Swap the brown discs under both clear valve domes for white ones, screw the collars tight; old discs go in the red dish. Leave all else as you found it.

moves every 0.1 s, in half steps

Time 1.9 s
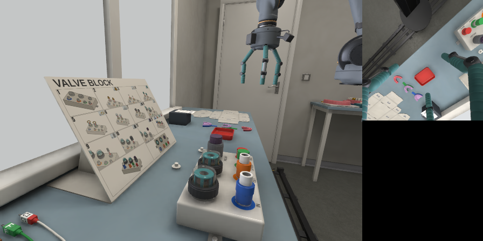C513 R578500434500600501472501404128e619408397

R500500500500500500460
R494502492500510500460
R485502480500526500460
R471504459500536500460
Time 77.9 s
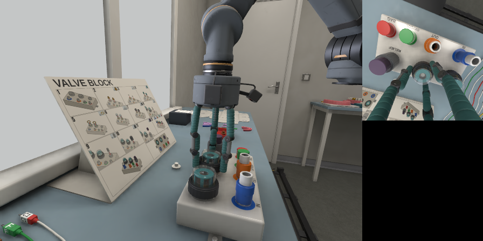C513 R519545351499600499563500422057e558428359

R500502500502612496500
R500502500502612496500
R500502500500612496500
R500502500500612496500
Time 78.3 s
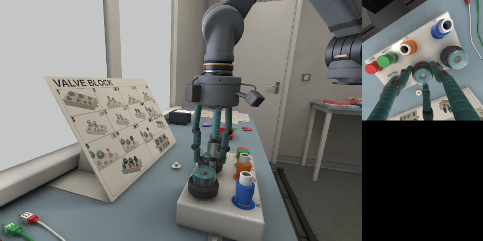C513 R519545351498600500485500401057e558428358

R500502500500612496500
R500502500500612496500
R500500500500612496500
R500500500498612496500
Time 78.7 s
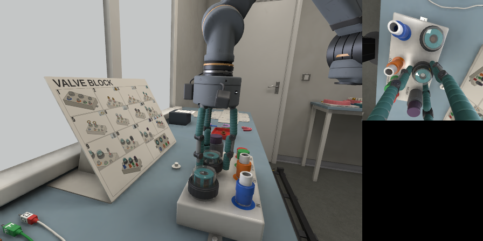C513 R519546351499600501417499444057e557427356

R500500500498614498500
R500500500498612498500
R500500500498612498500
R500500500498612498500
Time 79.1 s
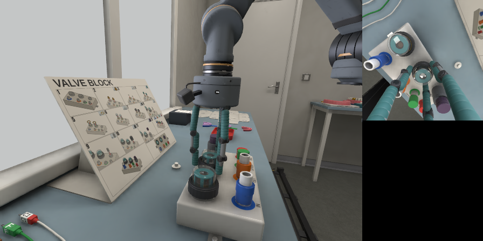C513 R519546351499600501403499524057e556426355

R500500500498612498500
R500500500498612498500
R500500500500612500500
R500498500500604500500
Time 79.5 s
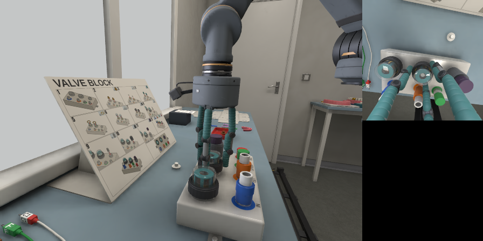C513 R519546351500600501452499588057e555426353

R500498500498566500500
R500498500500524500500
hold
hold
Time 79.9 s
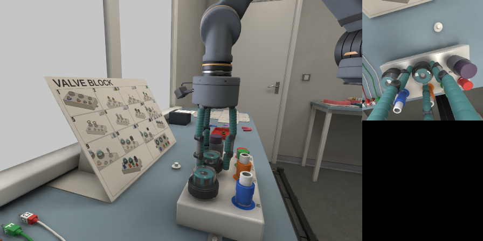C513 R519546351500600500480500598057e555426352

R500498500500500500510
R500498500500500500509
hold
hold
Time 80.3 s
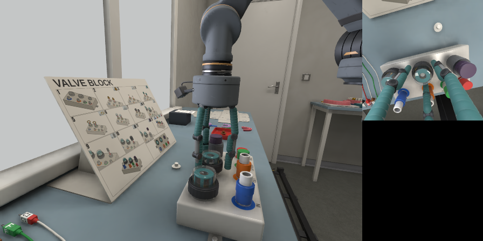C513 R519545351500600500480500598066e555426352

R500502500500492500500
R500502500498454500500
R500500500498412500500
R500500502500392500500
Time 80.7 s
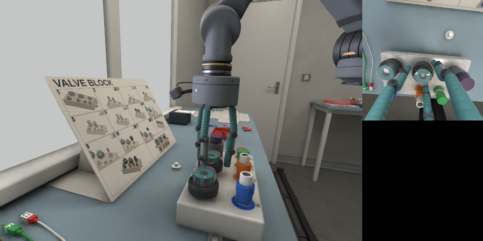C513 R519546351500600500441500581066e555426353

R500500502500388500500
R500500500498388500500
R500500500498388500500
R502500500498388500500
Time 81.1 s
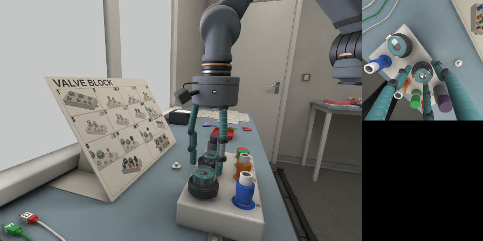C513 R519546352500600500401500510066e556427355

R500500500500388500500
R500500500500388500500
R500500500498390500500
R500500500498390500500
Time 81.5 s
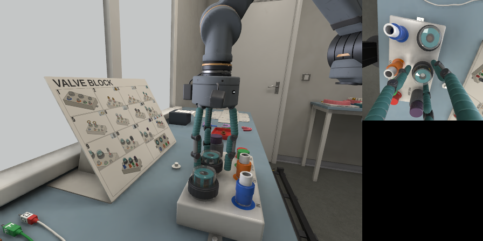C513 R519546352500600500425500434066e556427356

R500500500498388500500
R500500500498388500500
R500500500498388500500
R500500500500388500500
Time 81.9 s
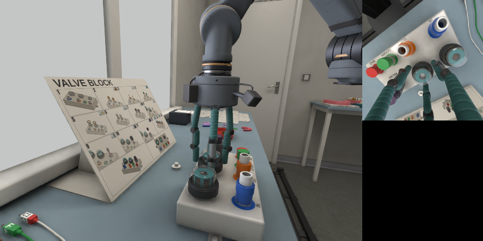C513 R519546352500600500498500400066e557428357

R500502500500388500500
R500502500498388500500
R500500500498390500500
R500500500500388500500
